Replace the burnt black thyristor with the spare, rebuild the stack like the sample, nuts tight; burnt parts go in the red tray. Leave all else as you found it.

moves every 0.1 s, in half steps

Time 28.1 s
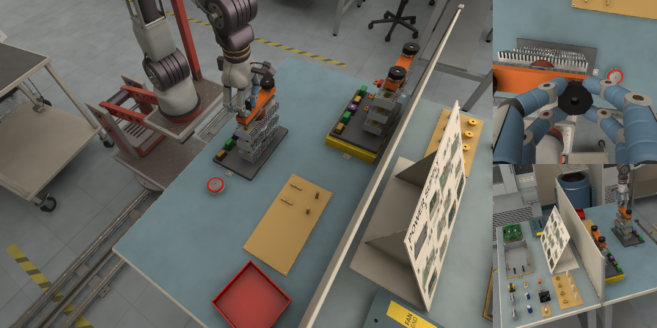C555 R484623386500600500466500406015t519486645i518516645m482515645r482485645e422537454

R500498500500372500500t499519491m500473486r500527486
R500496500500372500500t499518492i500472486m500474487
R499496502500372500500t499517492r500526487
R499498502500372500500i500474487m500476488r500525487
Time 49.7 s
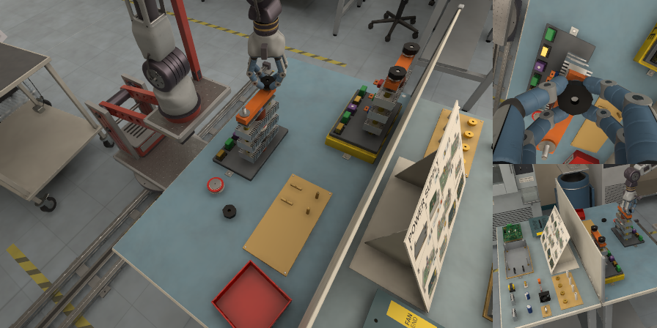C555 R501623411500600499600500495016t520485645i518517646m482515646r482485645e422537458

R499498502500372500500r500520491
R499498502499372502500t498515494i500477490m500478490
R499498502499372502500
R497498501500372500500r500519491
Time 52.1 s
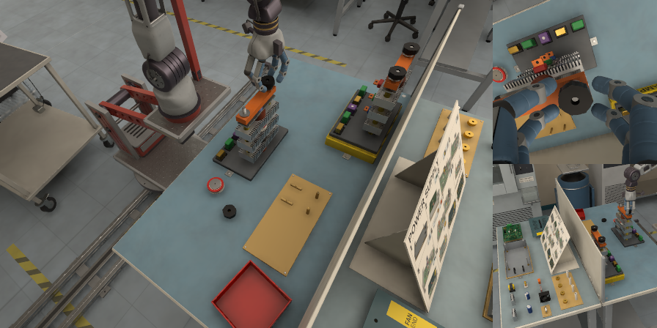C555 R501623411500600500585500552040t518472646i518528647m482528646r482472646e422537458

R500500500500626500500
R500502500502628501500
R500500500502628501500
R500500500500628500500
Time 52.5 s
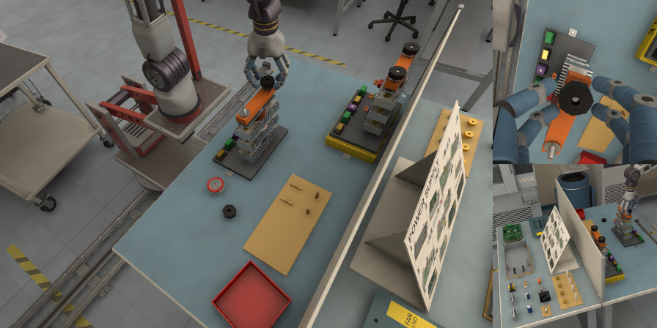C555 R501623411500600500594500466040t518472646i518528647m482528646r482472646e422537457

R500500500500628500500
R500500500500628500500
R500500500500628500500
R500500500500626500500
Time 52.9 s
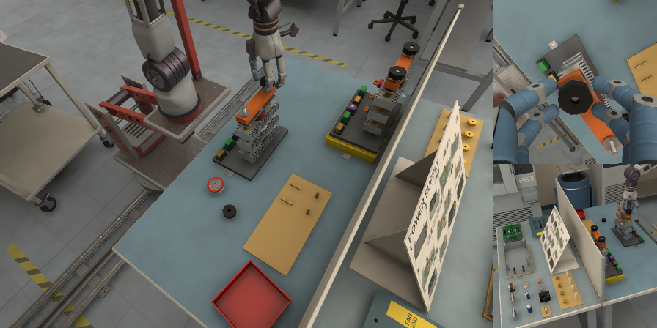C555 R501623411500600500532500405040t518472646i518528647m482528646r482472646e422537458

R500500500500626500500
R500500500500628500500
R500500500500628500500
R500500500500628500500i500499500
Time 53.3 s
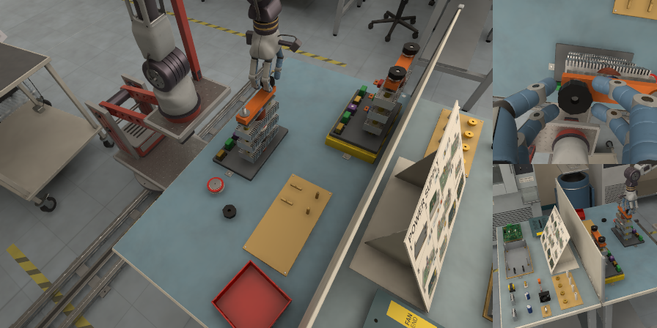C555 R501623411500600500447500416040t518472646i518528647m482528646r482472646e422537458

R500500500502628501500t500504500i500496500m500496500r500504500
R500500500502626501500t500507500i500492500m500493500r500507500
R500500500500592500500t500510500i500490500m500490500r500510500
Rt500502499i500497499m500497499r500503499
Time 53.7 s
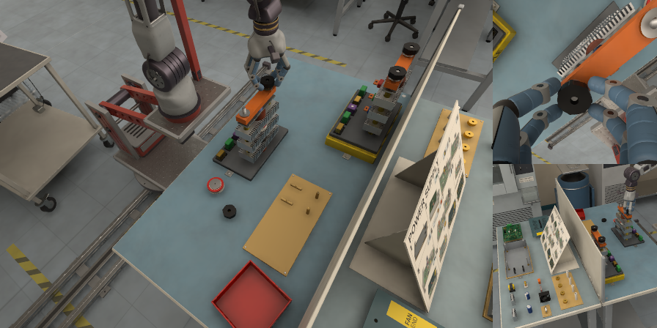C555 R501623411500600500402500481027t518478647i518522647m482523646r482478646e422537458

R500500500500474500500t500511496i500483494m500484494r500516494
R500500500500418500500t500522490i500469484m500469485r500531485
R500500500500384500500t500531485i500459475m500459476r500541476
R500498500500374500500t500524488i500465480m500468482r500534481
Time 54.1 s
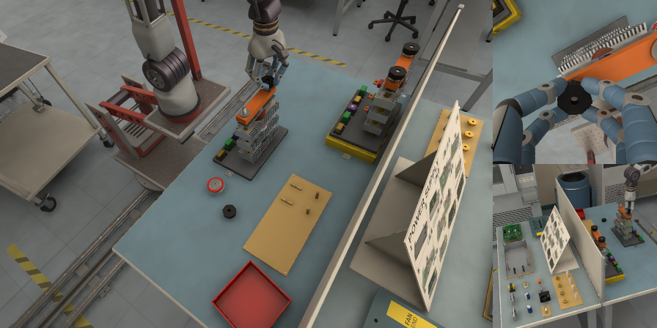C555 R501623411500600500419500442014t519485644i518515644m482514644r482485644e422537458

R500498500500372500500t499525486i500463477m500465479r500536478
R500498500500372500500t499526485i500460474m500463477r500538476
R500498500501372498500
R500498500501372498500
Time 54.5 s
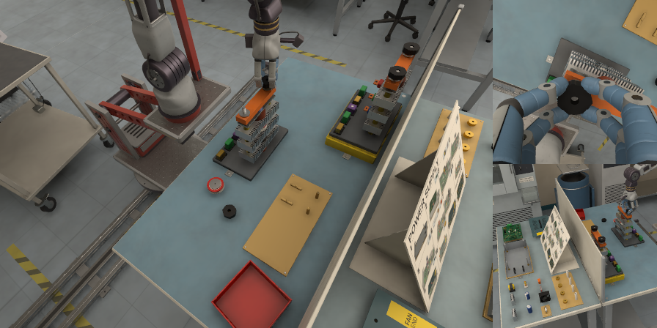C555 R501623411500600500495500400013t519486644i518515644m482514644r482486644e422537457

R500498500501372498500
R499498502500372500500
R499498502500372500500i500461475m500464478r500537477
R499498502500372500500
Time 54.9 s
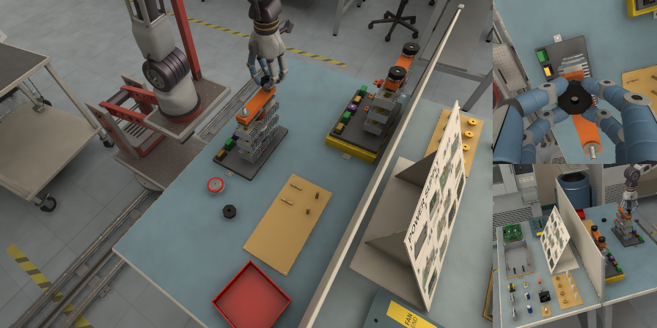C555 R501623411500600499575500434013t519486644i518515645m482514644r482486644e422537458

R499498502500372500500
R499498502502372501500t499525486
R499498502502372501500
R499498502502372501500
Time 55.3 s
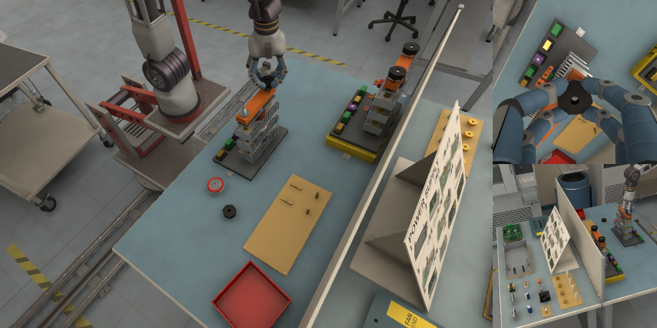C555 R501623411500600500598500517013t519486644i518515645m482514644r482486644e422537457

R499498502500372500500
R499498502500372500500t499525487i501462476r501536478
R497498501500372500500
R497498501500372500500i501462476m501465479r501536478
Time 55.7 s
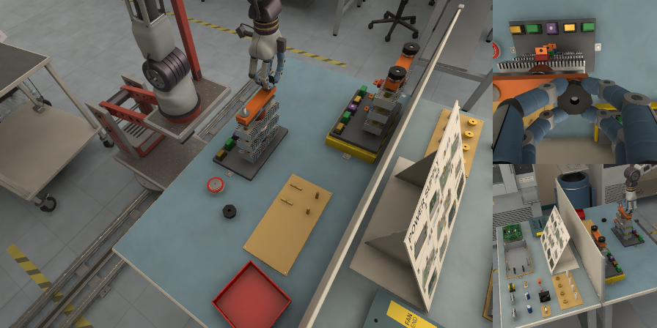C555 R501623411501600500548500588013t519486644i518515645m482514644r482486644e422537458

R497498501499372502500
R497498501499372502500t499522488i501466480m501468482r501533481
R498498499500372500500t499510496i500483493m500485494r500516494
R498498499500374500500t500500499i500500501m500500501r500501500
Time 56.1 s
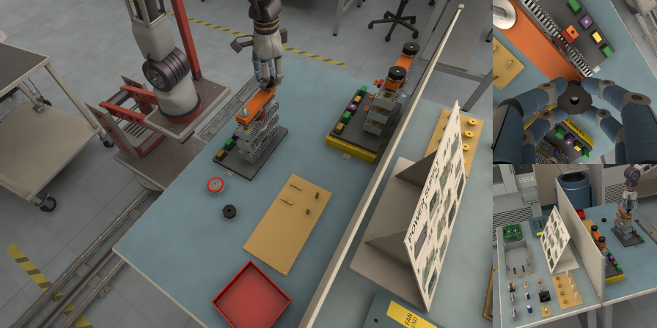C555 R501623411500600500461500592013t519486644i518515645m482514644r482486644e422537458

R498498499500408500500t500499500i500501500m500501500r500499500
R500500500499456502500
Rt500500499i500500499m500500499r500500499
Rt500499499i500501499m500501499r500500499
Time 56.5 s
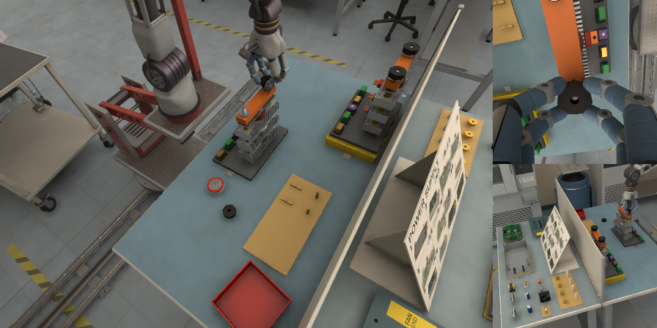C555 R501623411500600500427500569018t520483645i518517645m482516645r482483645e422537457

Rt500494500i500506500m500506500r500495500
Rt499489501i500510500m500511501r500490501
Rt499489502i500511501m500513502r500488502
R500500500500504500500t499494502i500506502m500508502r500492502
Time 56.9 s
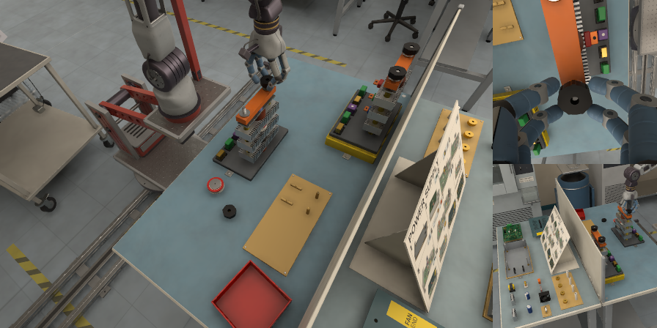C555 R501623411500600500427500569036t519474645i518525645m482525645r482475645e422537457

R500500500500540500500i500502501m500503501r500497501
R500500500500588500500
R500500500500618500500
R500500500500626500500
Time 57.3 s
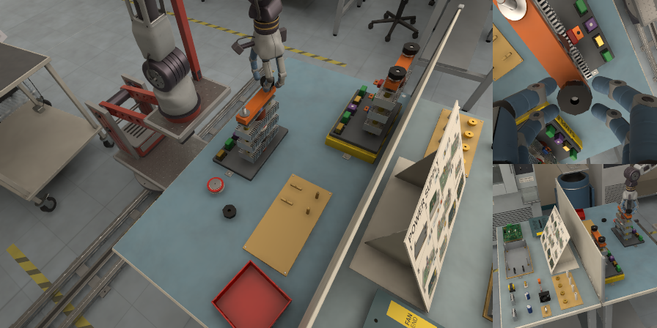C555 R501623411500600500470500595040t518472647i518528646m482528646r482472646e422537457

R500500500500628500500
R500500500500628500500
R500500500500628500500
R500500500500628500500
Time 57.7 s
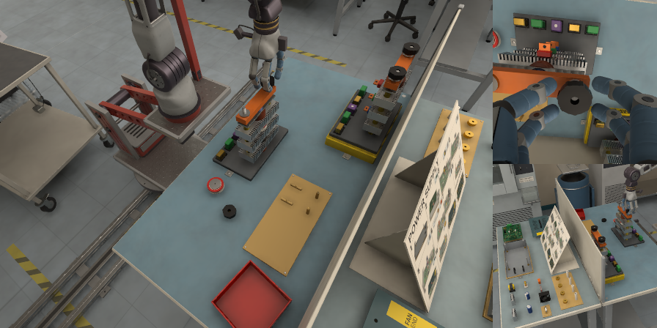C555 R501623411500600500556500583040t518472647i518528646m482528646r482472646e422537458

R500500500500628500500
R500500500500626500500
R500500500500626500500
R500500500500628500500
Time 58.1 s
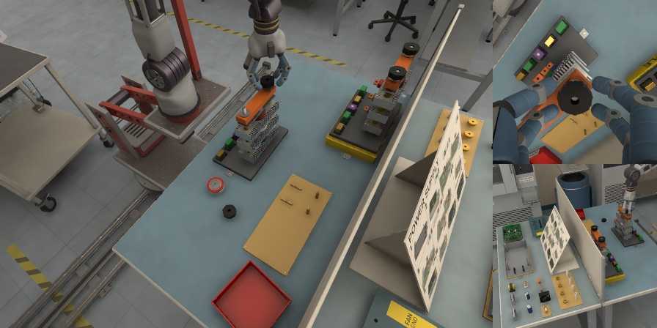C555 R501623411500600500600500509040t518472647i518528646m482528646r482472646e422537458

R500500500502628501500
R500500500502628501500
R500500500500628500500
R500500500500628500500
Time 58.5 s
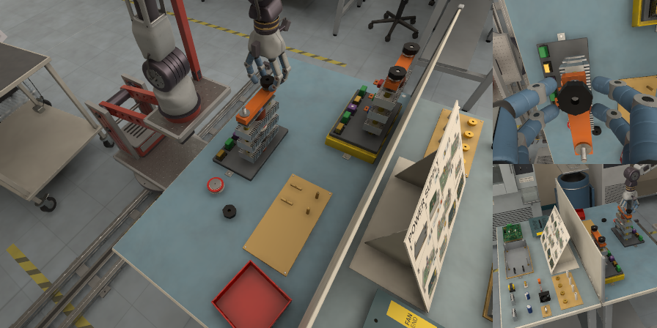C555 R501623411500600500569500427040t518472647i518528646m482528646r482472646e422537457

R500500500500628500500
R500500500500628500500t500501500
R500500500500626500500t500504500i500496500m500496500r500504500
R500500500500624500500t500508500i500493500m500493500r500508500
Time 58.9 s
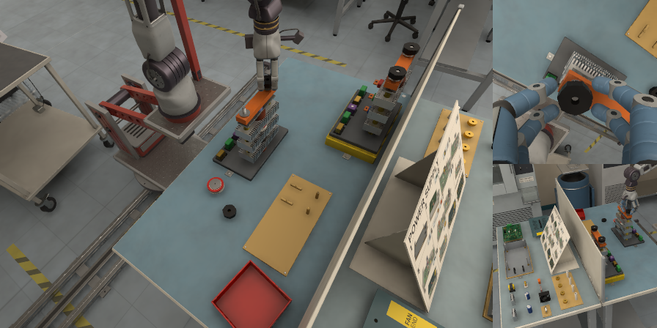C555 R501623411500600500486500401038t518473647i518527646m482527646r482472646e422537457

R500500500500588500500t500510500i500490500m500490500r500511500
R500500500500536500500t500503499i500496499m500496499r500504499
R500500500500468500500t500512496i500482494m500482494r500518494
R500500500500412500500t500524489i500467484m500467484r500533484
